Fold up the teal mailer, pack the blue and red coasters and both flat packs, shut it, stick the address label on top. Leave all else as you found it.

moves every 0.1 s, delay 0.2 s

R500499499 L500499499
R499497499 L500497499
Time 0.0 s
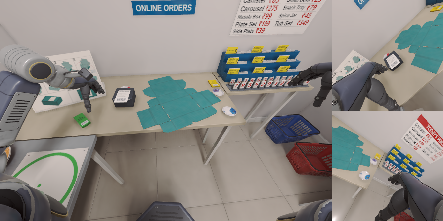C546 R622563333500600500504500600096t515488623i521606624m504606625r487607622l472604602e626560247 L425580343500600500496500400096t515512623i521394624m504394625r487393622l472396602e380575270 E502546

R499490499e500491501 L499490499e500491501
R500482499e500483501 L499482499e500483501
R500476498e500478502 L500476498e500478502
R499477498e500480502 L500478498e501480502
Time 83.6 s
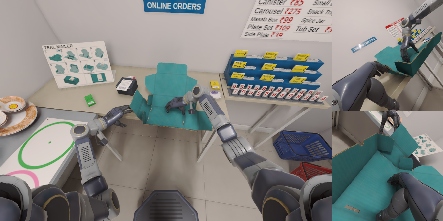C550 R514647370501599512403498523090t514493624i520598625m504598625r487599622l472599605e567609292 L446634350541580545447560440091t515506625i521401626m504397625r487401622l473401605e444630250 E500550

L519482504497508503500t500502499i501492496
L522484504497509502500l500499500
L522490503497505502500
L521496501496500502500i501498499
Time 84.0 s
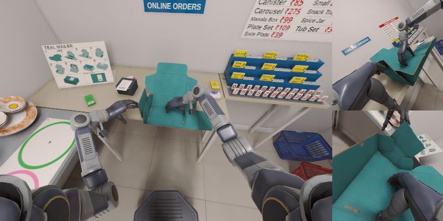C550 R514647370501599512403498523090t514493624i520598625m504598625r487599622l472599605e567609292 L452626351538585536438553442096t515512623i521392623m504394626r487394621l472396602e442629257 E500550

L519499500495497502500i501501501
L518500501495497502500i501505502
L511501501497498501500i500507503
L500500502499500501500t500492501i500515504m500504499r500505500l501503502
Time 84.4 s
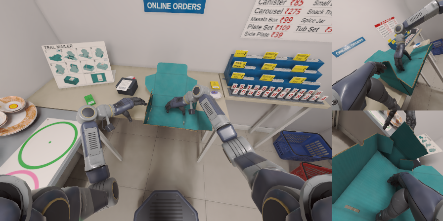C550 R514647370501599512403498523090t514493624i520598625m504598625r487599622l472599605e567609292 L461623351537588530435547440096t515512623i521390622m504394626r487393621l472396602e443628259 E500550

L481494506499504504500t500485502i500519503m500512500r500513500l501509505
L465485511498507507500i500514501m500511500r500513500
L465478512497509509500i500501499m500512500r500512500l500508504
L473475512496510510500t500496500i500500499m500504500r500506500l500502501
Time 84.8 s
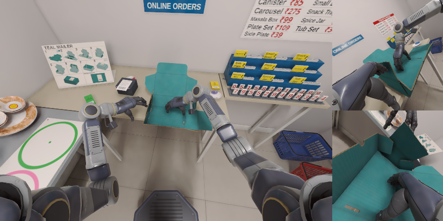C550 R514647370501599512403498523090t514493624i520598625m504598625r487599622l472599605e567609292 L460622351534590527433543439088t515505624i521406626m504399625r487400621l472400604e441627263 E500550

L484472511496511512500m500505500l500503501
L495473511496512512500t500499498l500503501
L514484512497513511500t500497500i500505500m500505499
L533496513499513510500t500485500i500510500m500506499
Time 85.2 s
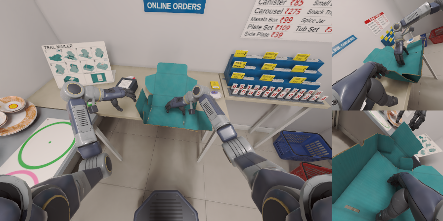C550 R514647370501599512403498523090t514493624i520598625m504598625r487599622l472599605e567609291 L448611356523596518419529449070t515495625i521412625m504409626r487411621l472407608e433617281 E500550

L545504514500513509500t499500500i500499500m500499500
L549508514500514509500t500504500m500498501
L549515511501513508500
L547521508501511507500m500499500
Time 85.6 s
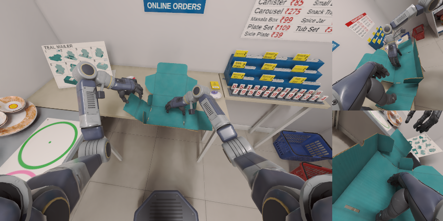C550 R514647370501599512403498523090t514493624i520598625m504598625r487599622l472599605e567609291 L459607361510599512407513466056t515487625i521418625m504415625r487411621l472409609e434609292 E500550

L545526505502511506500
L540527503502510505500
L524518501501506503500
L508506501
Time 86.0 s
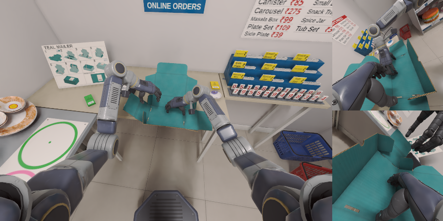C550 R514647370501599512403498523090t515493624i520598625m504598625r487599622l472599605e567609291 L480616364500599512401502484067t515494625i521412625m504412625r487411621l472409609e441606296 E500550

hold
hold
hold
R509501495499502499500t501507501i501497501m500497500r500492500l500494503 L502503502
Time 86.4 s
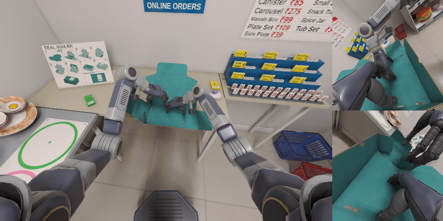C550 R514647370501599512403498523090t515493624i520598625m504598625r487599622l472599605e567609291 L486621365498599513401499490067t515494625i521412625m504412625r487411621l472409609e443607296 E500550

R517484492500506499500t501518502i500492501m500494500 L504506503500501499500
R527472490502511501500t502528501i500484502m500491500 L505506502
R535471486503514502500t502535497i500481500m500490500r500497500l500498501 L505504499501501500500
R537480488503515503500t499492498i500502499m500497500r500497500l500498501 L504504498501501500500
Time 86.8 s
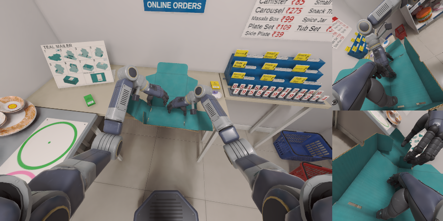C550 R518645367502599511404499527079t515501625i521594626m504595625r488593622l472594607e569610287 L487622364499599513400500490067t515494625i521412625m504412625r487411621l472409609e444607294 E500550

R523491495502509503500t499489499i500501499m500492500r500490500l500491501 L502503499
Rt499492500i500496499m500495500r500488500l500489501
Rt500502500i500492500m500495500r500495500l500495500
R499500500t500503500m500495500r500496500l500497500
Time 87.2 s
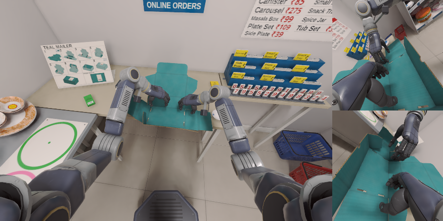C550 R531636364501599515411494544054t516517625i521585626m504588625r488589622l472591609e574615279 L488624365499599513400500491067t515494625i521412625m504412625r487411621l472409609e444607294 E500550

Rt500504500i500498500m500498500
Rt500499500i500499500r500499500l500499500
R506498498500502501500t500505500i500497500m500498500r500499500l500499500 L501499497
R513497498501505502500t500499500i501500500 L502500496501501500500
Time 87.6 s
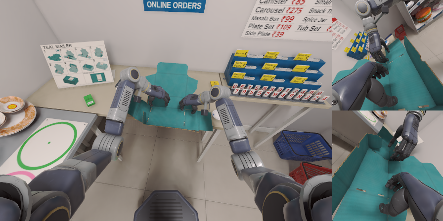C550 R531636364500599515411494544048t515516625i521578626m504580625r488579622l472581609e574615279 L488624365499599513400500491067t515494625i521412625m504412625r487411621l472409609e444607294 E500550

R523497500502509505500i500501500 L503504497
R531498503502512508500t500498500 L503509500
R535498505502513510500 L502523500500501500500
R536499506502513510500 L501539500
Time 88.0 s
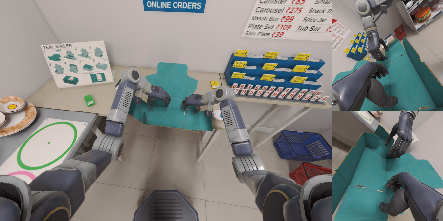C550 R535635364499599516413491549045t515517625i521577626m504578625r488578622l472580609e575617276 L489624364499599514400501492067t515494625i521412625m504412625r487411621l472409609e444608293 E500550

R535499506503513510500 L500541499
R535500505503513510500 L499533499
R529504511500512506500 L499525499
R520511519497510502500 L499519498
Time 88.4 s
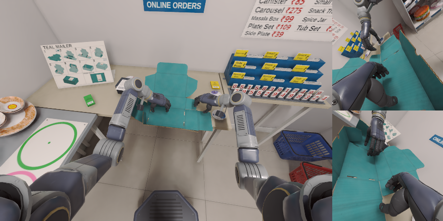C550 R552634367486597521429475566047t515516625i521578626m504578625r488578622l472580609e576620270 L490639365499599514400500493067t515494625i521412625m504412625r487411621l472409609e444611289 E500550

R510519528494509497500 L499516499
R502525535491507493500 L499514500
R498520527492504494500 L499516499i500501500m500501500
R498509512 L498516499t500494500i500502500m500502500
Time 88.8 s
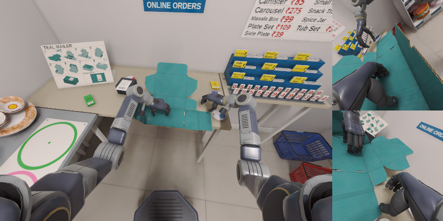C550 R562640376485597520443475578047t515516625i521578626m504578625r488578622l472580609e577617274 L490647365500599515400501493068t516495625i521413625m504412625r487411621l472409609e445613288 E500550

Lt500492500i500503501
R499500501 Lt500493500i500502501
Lt500494500i500501501
Lt500496500m500499500
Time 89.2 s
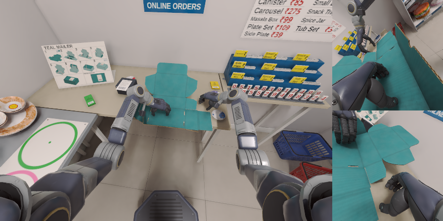C550 R562645383491599513444484582047t515516625i521578626m504578625r488578622l472580609e577613282 L490647366500599515400501493068t515496624i521413625m504413625r487411621l472409609e445613289 E500550

Li500501500
R500501502 Lt500497500i501500500
L498516499i500499500
hold
